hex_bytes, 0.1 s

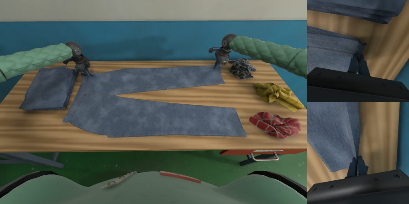R 465 643 767, 0 100 6, -1 -6 100, 4. L -471 654 702, 0 100 6, 0 -6 100, 7. Base. Head 0 54. Camera 1494, 0 82 57, 100 0 0

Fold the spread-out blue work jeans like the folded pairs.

8017B170C79A804800FFF8047C474F7A47FC7FFF1A800800800800800
